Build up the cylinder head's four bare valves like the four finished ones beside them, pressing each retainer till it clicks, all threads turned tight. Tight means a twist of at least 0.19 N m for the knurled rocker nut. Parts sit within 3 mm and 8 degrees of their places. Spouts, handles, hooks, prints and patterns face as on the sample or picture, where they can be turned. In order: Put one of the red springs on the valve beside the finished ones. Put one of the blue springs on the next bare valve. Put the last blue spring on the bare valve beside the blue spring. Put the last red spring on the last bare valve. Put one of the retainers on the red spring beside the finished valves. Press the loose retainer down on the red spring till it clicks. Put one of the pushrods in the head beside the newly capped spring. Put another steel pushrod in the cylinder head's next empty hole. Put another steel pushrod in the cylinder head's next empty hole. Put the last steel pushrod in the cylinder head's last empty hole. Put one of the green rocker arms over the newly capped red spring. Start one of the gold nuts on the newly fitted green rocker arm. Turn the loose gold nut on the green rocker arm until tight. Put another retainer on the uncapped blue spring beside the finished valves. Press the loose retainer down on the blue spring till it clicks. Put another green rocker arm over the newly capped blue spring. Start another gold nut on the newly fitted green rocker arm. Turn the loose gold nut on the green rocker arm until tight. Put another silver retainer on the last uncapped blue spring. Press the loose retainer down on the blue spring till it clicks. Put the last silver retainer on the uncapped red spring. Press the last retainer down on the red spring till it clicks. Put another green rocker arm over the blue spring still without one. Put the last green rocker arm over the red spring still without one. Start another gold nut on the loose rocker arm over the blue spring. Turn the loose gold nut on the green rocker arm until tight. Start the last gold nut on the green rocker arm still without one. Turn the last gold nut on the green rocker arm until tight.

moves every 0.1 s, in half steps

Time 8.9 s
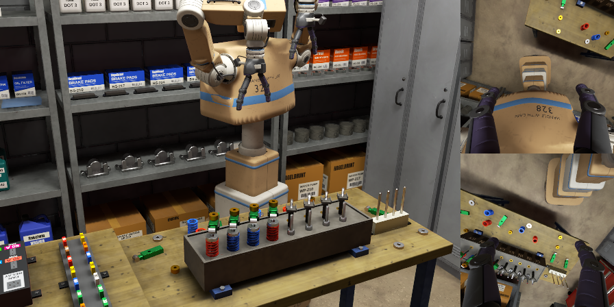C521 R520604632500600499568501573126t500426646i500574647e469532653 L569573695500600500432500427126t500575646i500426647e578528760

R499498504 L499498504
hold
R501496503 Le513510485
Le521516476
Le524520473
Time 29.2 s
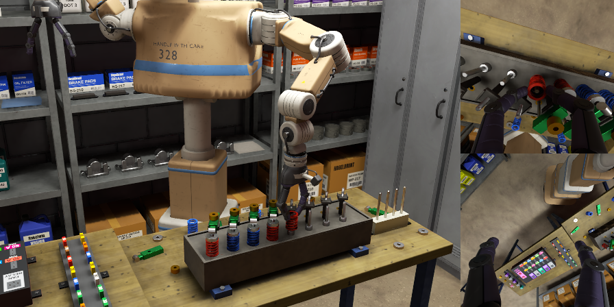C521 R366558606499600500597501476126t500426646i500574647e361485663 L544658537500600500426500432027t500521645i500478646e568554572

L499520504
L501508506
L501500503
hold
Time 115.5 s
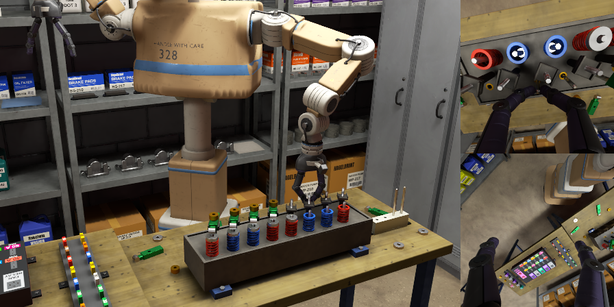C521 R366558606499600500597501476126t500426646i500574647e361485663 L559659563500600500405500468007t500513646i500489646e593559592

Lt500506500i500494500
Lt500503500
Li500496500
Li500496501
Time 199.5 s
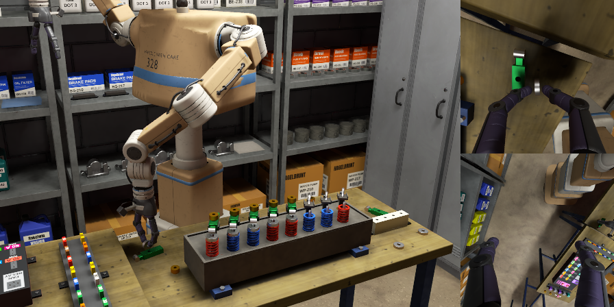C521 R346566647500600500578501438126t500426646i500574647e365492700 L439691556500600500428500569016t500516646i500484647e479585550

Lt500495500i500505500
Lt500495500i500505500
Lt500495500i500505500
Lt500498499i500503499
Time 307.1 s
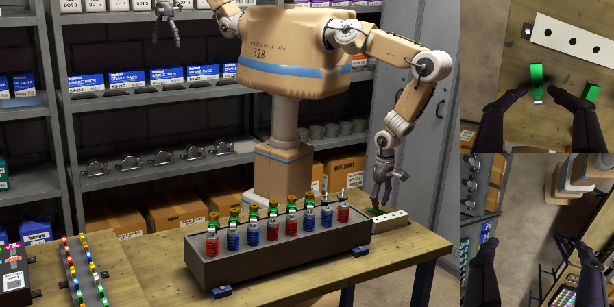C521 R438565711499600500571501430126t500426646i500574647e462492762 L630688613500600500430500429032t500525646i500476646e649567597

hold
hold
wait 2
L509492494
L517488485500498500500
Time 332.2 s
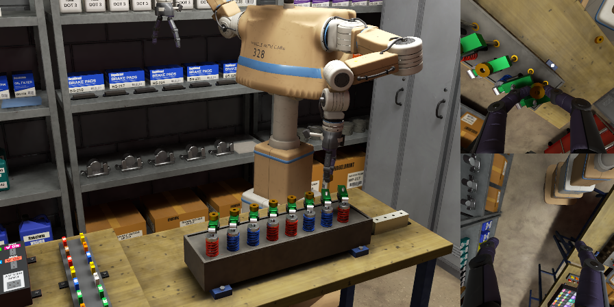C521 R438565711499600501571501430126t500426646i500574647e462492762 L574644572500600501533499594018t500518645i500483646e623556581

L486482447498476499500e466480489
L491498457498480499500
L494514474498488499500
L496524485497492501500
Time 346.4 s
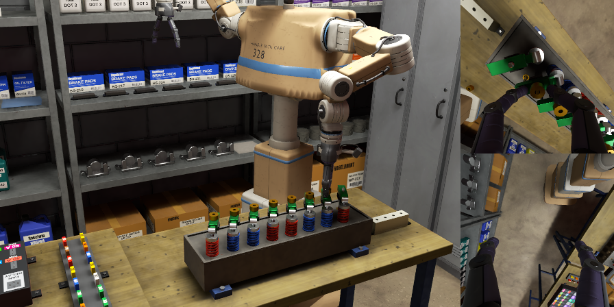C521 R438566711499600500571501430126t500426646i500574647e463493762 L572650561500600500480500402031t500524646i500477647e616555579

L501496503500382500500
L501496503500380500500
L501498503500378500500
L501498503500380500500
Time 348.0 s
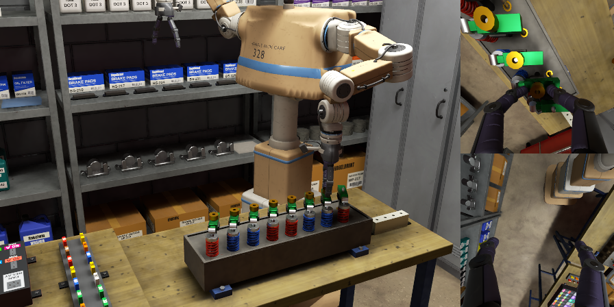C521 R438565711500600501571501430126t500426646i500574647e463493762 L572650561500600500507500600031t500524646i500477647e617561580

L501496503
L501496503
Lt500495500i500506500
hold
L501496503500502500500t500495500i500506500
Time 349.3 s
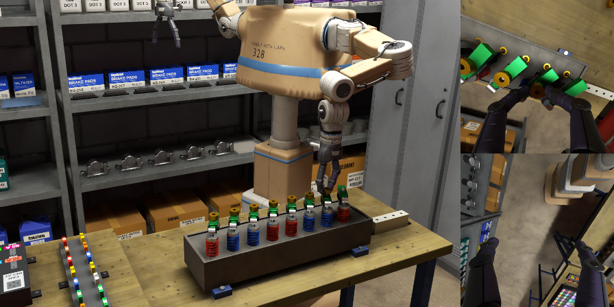C521 R438565711499600501571501430126t500426646i500574647e462492762 L572650561500600500574500567019t500518646i500483646e617559580

L501496503500618500500
L501496503500620500500
L501496503500620500500e494490498
L501496503500618500500
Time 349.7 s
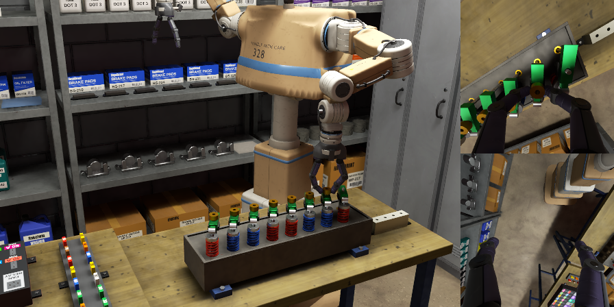C521 R438565711499600500571501430126t500426646i500574647e462492762 L572650561500600500599500485019t500518646i500483646e616558580

L501496503500616500500
L501496503500620500500e489484498
L501496503500620500500
L501496503500618500500
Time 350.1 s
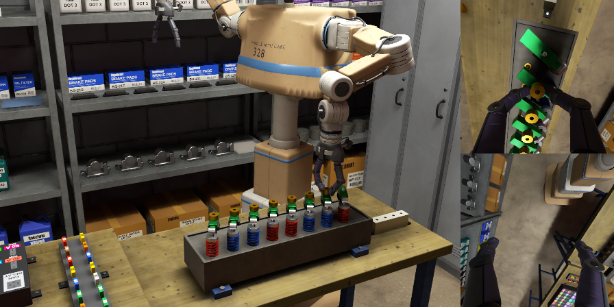C521 R438565711499600501571501430126t500426646i500574647e462492763 L572650561500600500553500416019t500518646i500483646e615555579

L501496503500618500500
L501496503499618502500
L501496503499618502500
L501496503498618499500
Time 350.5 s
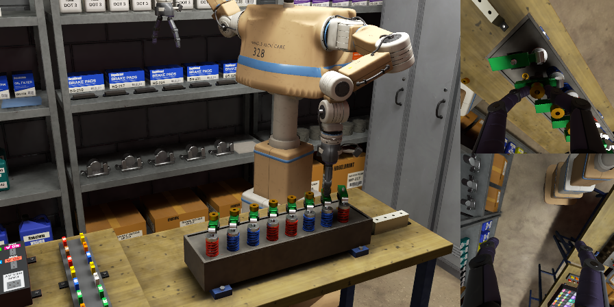C521 R438565711499600501571501430126t500426646i500574647e462492763 L572650561499600500470500404019t500518646i500483646e615554579

L501496503498618499500e489486498
L501496503500618500500
L501496503500618500500
L501496503500620500500
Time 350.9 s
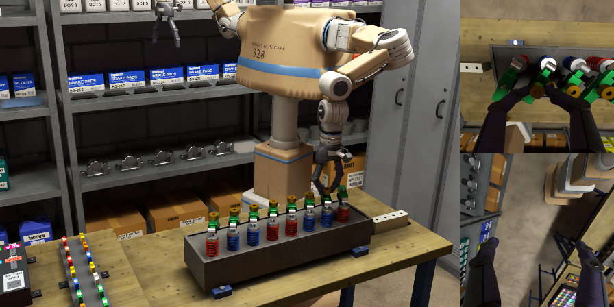C521 R438565711500600500571501430126t500426646i500574647e463493762 L572650561500600500413500450019t500518646i500483646e614551579

L501496503500620500500
L501496503500616500500
L501496503500616500500
L501496503500620500500
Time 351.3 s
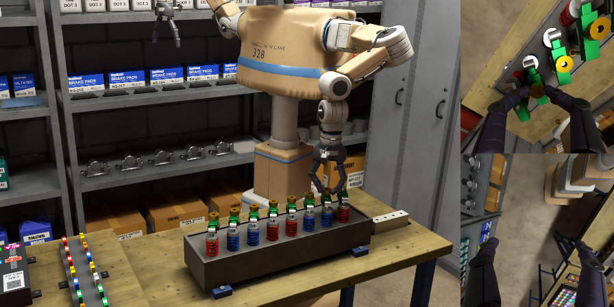C521 R438565711499600501571501430126t500426646i500574647e463492762 L572650561500600500411500545019t500518646i500483646e613550579

L501496503500616500500
L501496503500612500500
L501496503500570500500
L501496503500526500500
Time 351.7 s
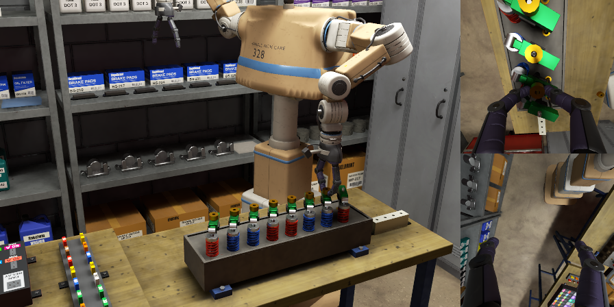C521 R438565711499600501571501430126t500426646i500574647e463492762 L572650561500600500463500593019t500518646i500483646e612548579

hold
hold
Lt500489496i500517493
L501496503499496502500t500496499i500506498
L501496503499482502500t500501500i500499500
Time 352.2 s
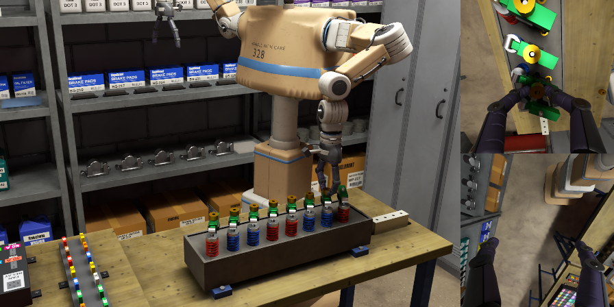C521 R438565711499600500571501430126t500426646i500574647e463492762 L572650561500600500464500593020t500519646i500482647e612548579

L501496503500464500500t500503500i500497500
L501496503500432500500t500504500i500496500
L501496503500400500500
L502496501500384500500
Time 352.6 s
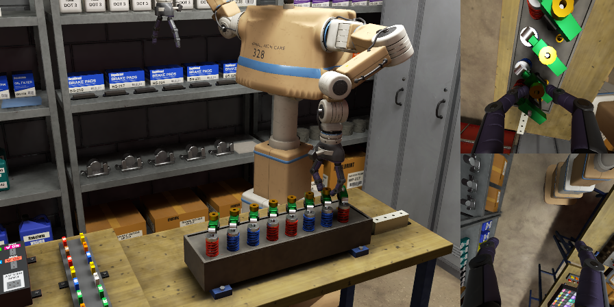C521 R438565711500600500571501430126t500426646i500574647e463493762 L572650561500600500424500566028t500523646i500478647e613550579

L503498502500382500500i500498500
L502498504500380500500t500501500i500499500
L501498503500380500500e497506498
L501498503500382500500
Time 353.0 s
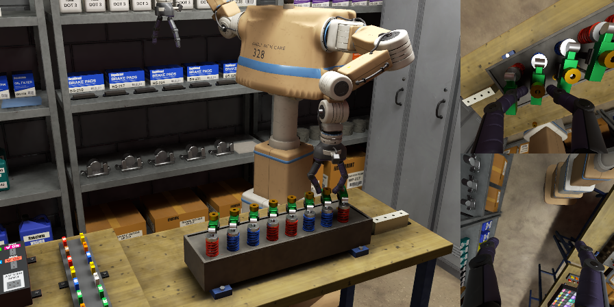C521 R438565711499600501571501430126t500426646i500574647e462492762 L572650561500600500401500485030t500524646i500477647e615552579

L499496502500382500500
L501496503500382500500
L501496503500380500500
L502498504500382500500
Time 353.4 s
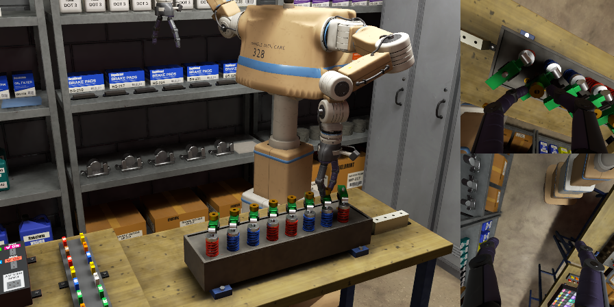C521 R438565711500600501571501430126t500426646i500574647e462492762 L572650561500600500448500414031t500524646i500477647e616555579

L502498504500382500500
L501496503500382500500e494502498
L499496502500382500500
L499496502500380500500
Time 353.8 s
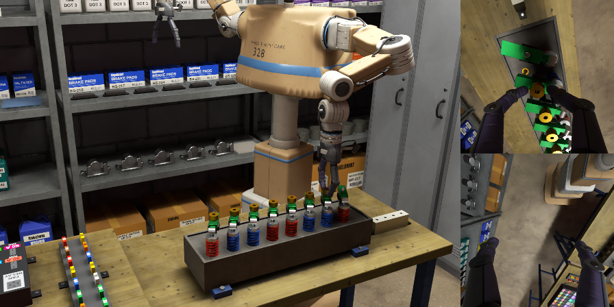C521 R438565711499600500571501430126t500426646i500574647e462492763 L572650561500600500532500405031t500524646i500477647e616556580

L501498503500380500500
L501498503500382500500
L501498503500382500500
L501496503500382500500
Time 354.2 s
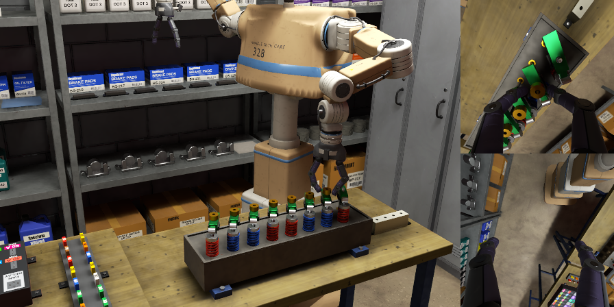C521 R438565711499600500571501430126t500426646i500574647e462492763 L572650561500600500593500464031t500524646i500477647e616559580

L502496501500382500500
L502496501500382500500e500502500
L501498503500380500500
L501496503500382500500
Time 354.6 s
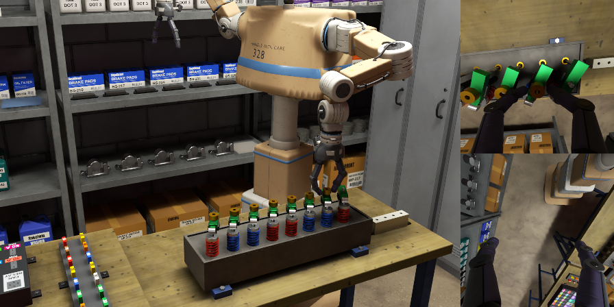C521 R438566711500600500571501430126t500426646i500574647e463493762 L572650561500600500588500548031t500524646i500477647e617560580

L501496503500380500500e499500502
L501498503500382500500
L501498503500390500500
L501498503500432500500e496500499
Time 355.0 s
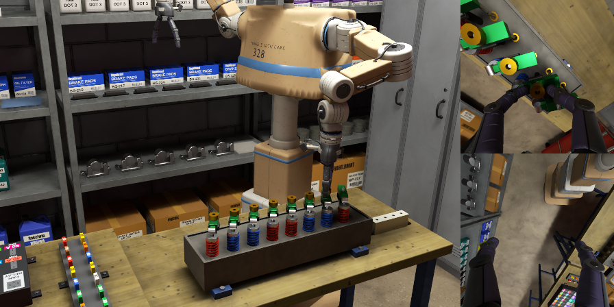C521 R438565711499600501571501430126t500426646i500574647e462492762 L572650561500600500521500598031t500524646i500477647e617561580

L501496503499474502500
L501496503
L502498504500500500500
L501496503t500495500i500505500
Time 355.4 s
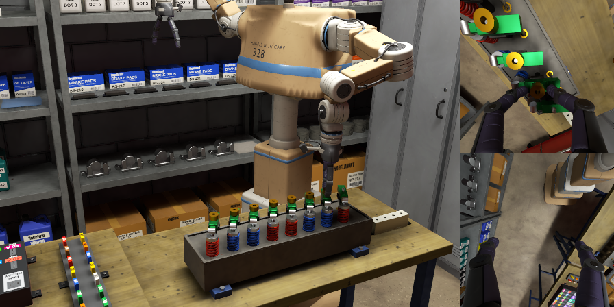C521 R438565711499600501571501430126t500426646i500574647e462492763 L572650561500600500510500600031t500524646i500477647e617560580

L501496503
L501496503500502500500t500495500i500505500
L501498503500504500500t500499500i500505500
L501498503500508500500t500497499i500505498
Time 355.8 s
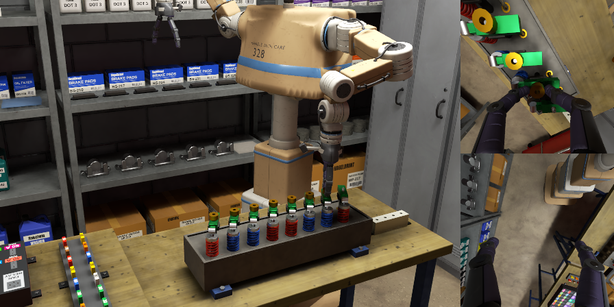C521 R438565711499600500571501430126t500426646i500574647e462492762 L572650561500600500511500599022t500520646i500481647e617560580

L501498503500524500500t500491497i500513495
L501498503500546500500t500485494i500521491
L501496503500576500500t500484493i500522490
L501496503498602499500i500522491
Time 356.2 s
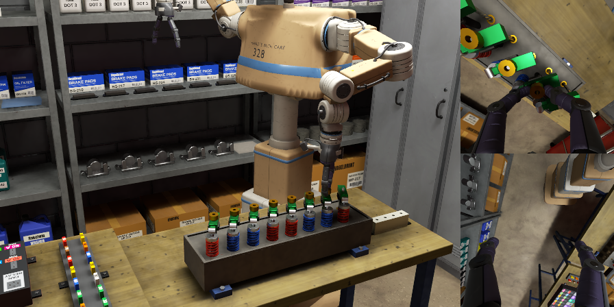C521 R438565711499600501571501430126t500426646i500574647e462492762 L572650561500600501544500590019t500518646i500482646e617560580

L501496503499614502500t500485494
L501496503500618500500e492490497
L501496503500618500500
L501496503500618500500
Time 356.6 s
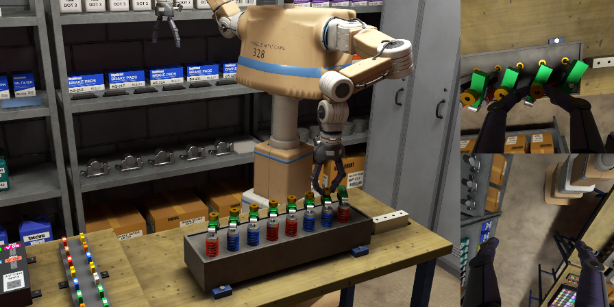C521 R438565711499600500571501430126t500426646i500574647e462492762 L572650561500600500596500526019t500518646i500483646e616558580

L501496503500616500500
L501496503500618500500e492488497
Re499500494 L501496503500618500500
L501496503500620500500
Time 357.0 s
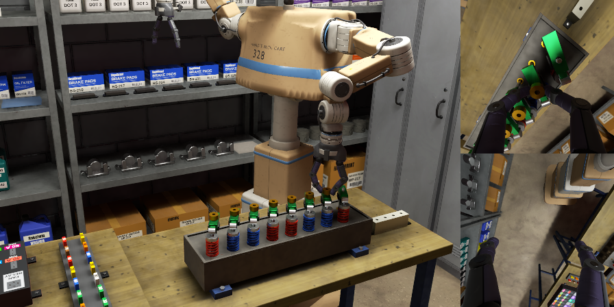C521 R438566711499600501571501430126t500426646i500574647e463493762 L572650561500600500583500445019t500518646i500483646e616556579

L501496503500618500500
L501496503499614502500
L501496503499616502500
L501496503500618500500
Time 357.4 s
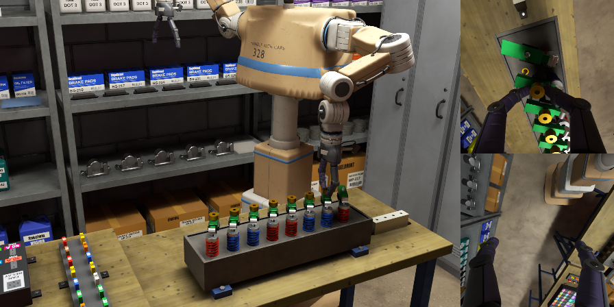C521 R438565711500600501571501430126t500426646i500574647e462492762 L572650561499600500523500403019t500518646i500482646e616554579

L501496503498620499500
L501496503498620499500
L501496503500616500500e488482496
L501496503500616500500
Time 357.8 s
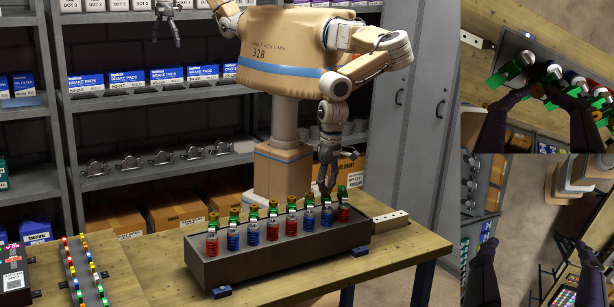C521 R438565711499600501571501430126t500426646i500574647e462492762 L572651561500600500432500426019t500518646i500482646e614552579

L501496503500618500500
L501496503500618500500
L501496503500616500500e497502498
L501496503499618502500
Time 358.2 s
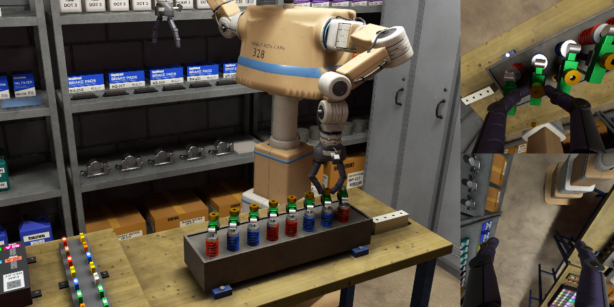C521 R438565711499600501571501430126t500426646i500574647e462492763 L572651561500600500400500505019t500518646i500482646e613550579

L501496503499616502500
L501496503500616500500e497502498
L501496503500620500500
L502496501500608500500
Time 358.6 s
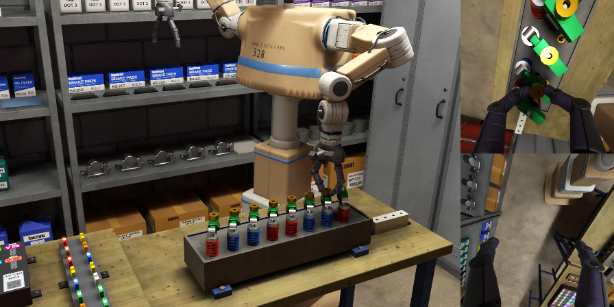C521 R438565711499600500571501430126t500426646i500574647e462492762 L572651561500600500438500578019t500518646i500482646e614551579

L502496501500570500500
hold
hold
hold
hold
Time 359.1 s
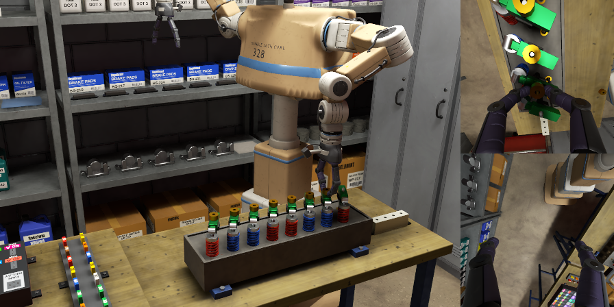C521 R438565711499600500571501430126t500426646i500574647e462492762 L572651561500600500465500594019t500518646i500483646e613550579

Lt500488496i500517493
L501496503500496500500t500496499i500506498
L501496503500482500500t500501500i500499500
L501496503500464500500t500503500i500497500
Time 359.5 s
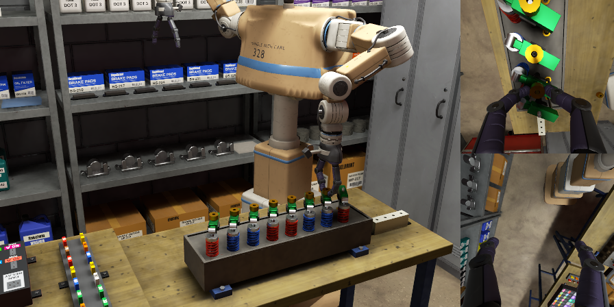C521 R438565711499600500571501430126t500426646i500574647e462492762 L572650561500600500456500590022t500520646i500481647e613550579

L501498503500434500500t500504500i500496500
L502498504500406500500e500506500
L502498504500392500500
L501496503500388500500i500498500
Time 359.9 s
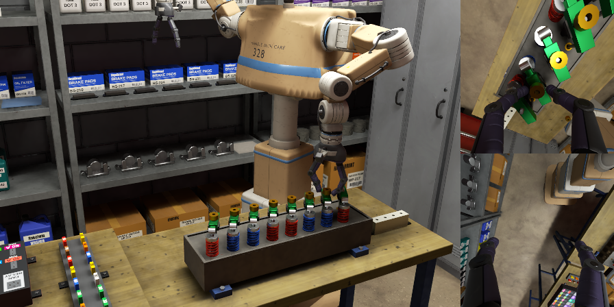C521 R438565711499600500571501430126t500426646i500574647e462492763 L572651561500600500409500542029t500523646i500478647e614551579

L502498504500388500500
L502496504498388499500
L501496503498388499500t500501500
L501496503500390500500
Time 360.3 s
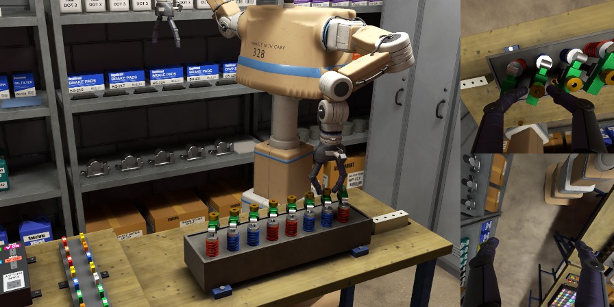C521 R438565711499600500571501430126t500426646i500574647e462492763 L572650561500600500408500462031t500524646i500476647e615554579

L501498503500390500500e496502499
L501498503500392500500
L499496502500390500500
L501496503500388500500
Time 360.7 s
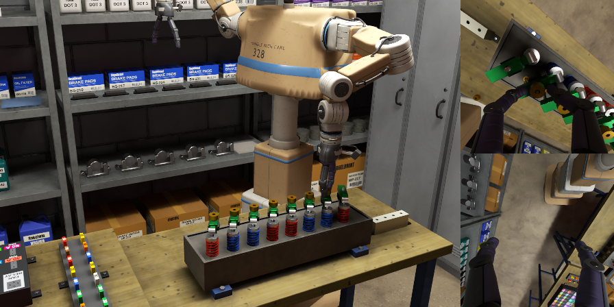C521 R438565711500600500571501430126t500426646i500574647e462492762 L572650561500600500464500407031t500524646i500476647e615555579

L501498503500390500500
L502498504500390500500
L501496503500390500500
L501496503500390500500
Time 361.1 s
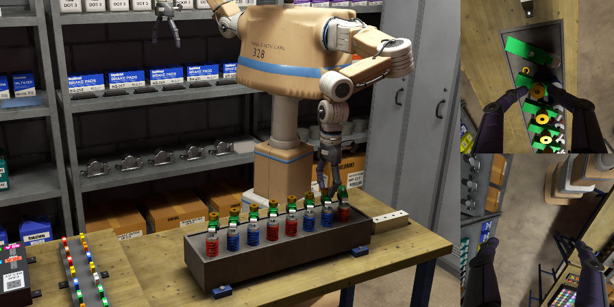C521 R438565711499600500571501430126t500426646i500574647e462492762 L572650561500600500543500410031t500524646i500476647e616558580

L499498502500386500500e497504501
L501498503500390500500
L501496503500390500500
L502496501500396500500
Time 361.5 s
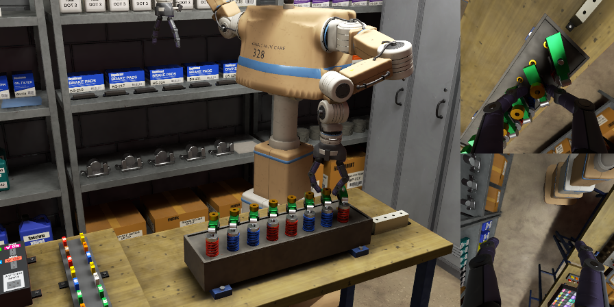C521 R438565711499600500571501430126t500426646i500574647e463493762 L572650561500600500595500469031t500524646i500476647e617559580

L501496503500434500500
L501498503500474500500
hold
hold
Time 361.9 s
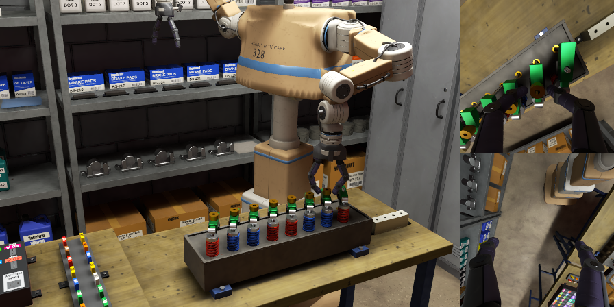C521 R438565711499600500571501430126t500426646i500574647e463493762 L572651561500600500599500489031t500524646i500476647e617560580

L501496503500502500500t500495500i500505500
L501496503500504500500
L501496503500504500500t500495500i500505500
L501496503500508500500i500505500
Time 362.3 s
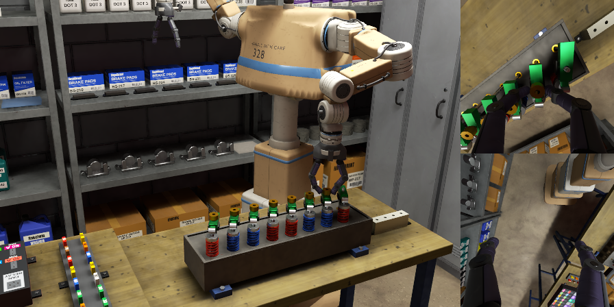C521 R438565711499600500571501430126t500426646i500574647e463493762 L572650561500600500599500487023t500520647i500481647e617560580

L501498503500522500500t500499500i500501500
L501498503498542499500t500481492i500526488
L501498503499574502500t500464479i500547467
L501496503500602500500t500455467i500556447e494488498
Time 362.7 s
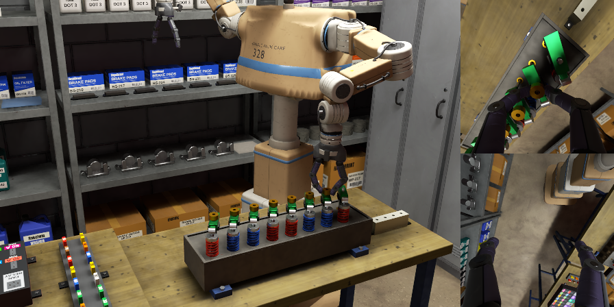C521 R438565711499600501571501430126t500426646i500574647e463493762 L572651561500600500585500448018t500517645i500483646e617560580

L501496503500616500500t500457468i500555449
L499494504500618500500t500457468i500556448
L499494504500618500500t500458469i500556449
L499494504500620500500
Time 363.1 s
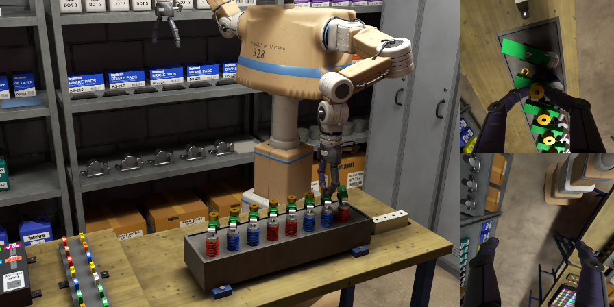C521 R438565711499600501571501430126t500426646i500574647e462492762 L572651561500600500515500401017t500516645i500483646e616558580

L499494504499620502500e492484497
L501494506499616502500
L501494506500620500500
L502494504498618499500
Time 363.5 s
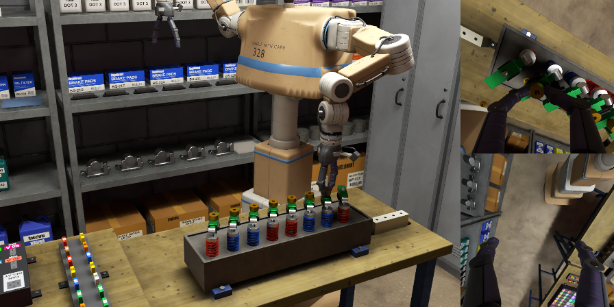C521 R438565711499600501571501430126t500426646i500574647e462492763 L572651561500600501434500425017t500516645i500483646e615555579

L502494504498604499500
L502494504500588500500
L502494504500576500500
L502494504500564500500
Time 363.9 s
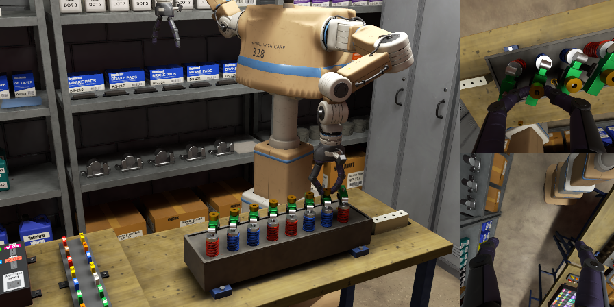C521 R438565711499600501571501430126t500426646i500574647e462492763 L572651561500600500403500477017t500516645i500483646e615554579

L502494504500542500500
L502494504499526502500
L503494502499518502500
L503494502500516500500
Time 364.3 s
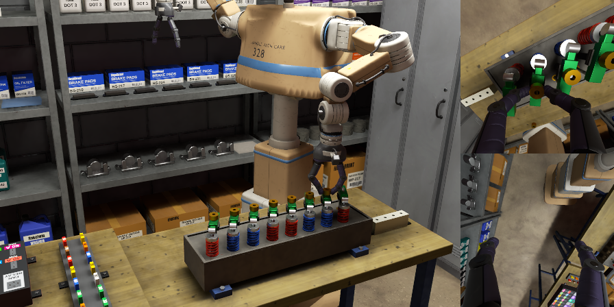C521 R438565711499600500571501430126t500426646i500574647e462492763 L572651561500600500400500496017t500517645i500483646e615554579

L502494504500514500500
L502494504500516500500
L503494502500524500500
L503494502500530500500
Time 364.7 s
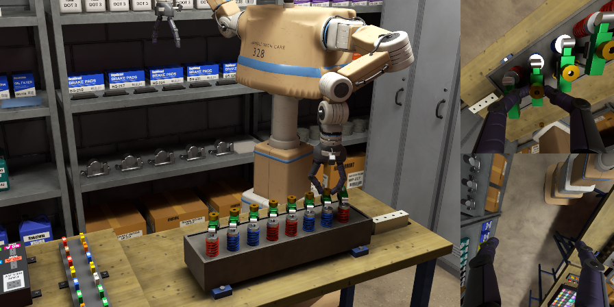C521 R438565711499600501571501430126t500426646i500574647e462492763 L572651561500600500400500508017t500517645i500483646e615553579

L502494504498520499500
hold
L503494502500502500500
hold
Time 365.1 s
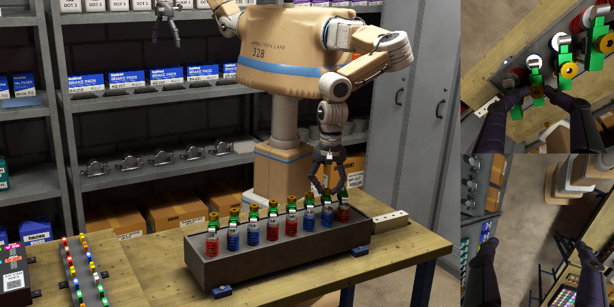C521 R438565711499600501571501430126t500426646i500574647e462492763 L572651561500600500401500517017t500517645i500483646e614553579

hold
L503494502500508500500
L503494502500514500500
hold
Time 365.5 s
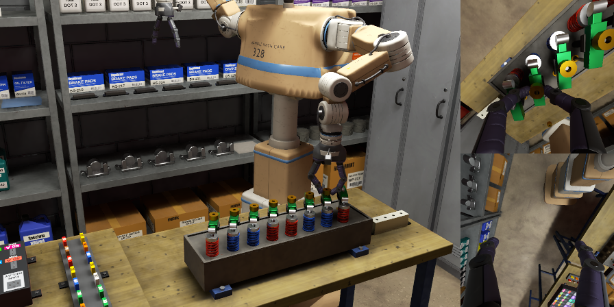C521 R438565711499600500571501430126t500426646i500574647e462492763 L572651561500600500402500522017t500517645i500483646e614553579

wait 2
Lt500476488i500536480
Lt500499500i500501500
L503496502t500502500i500498500
Lt500503500i500496500
